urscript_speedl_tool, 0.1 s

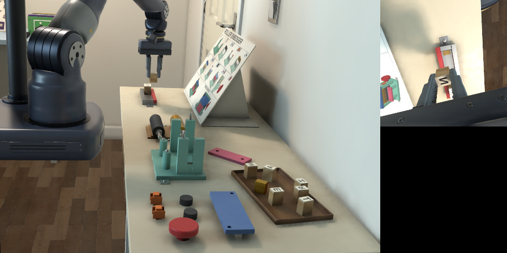R -104 385 1713, 0 100 -1, -97 0 -24, 25. Base. Camera 490, 2 32 95, 100 -7 0

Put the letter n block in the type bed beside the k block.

speedl(in_tool([-0.141, 0.031, 0.058, -0.02, 0.00, 0.24]), a=5)
rq_move(253)
set_base([0.000, 0.000, 0.00])
